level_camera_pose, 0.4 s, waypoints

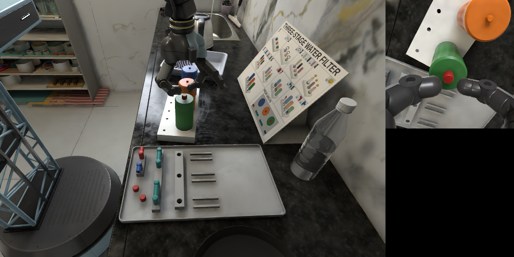R -13 351 530, 4 100 2, 90 -4 43, 18, tips 0 -22 158, 30 115 165, 0 19 161, -30 113 166. Base. Camera 516, 2 69 72, 100 -3 0
R497588383504600502590496543018t500500500i500500500m500500500r500500500 B500500500

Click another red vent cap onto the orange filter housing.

R497586382504600502590496543019t500499500i500510492m500501500r500511492
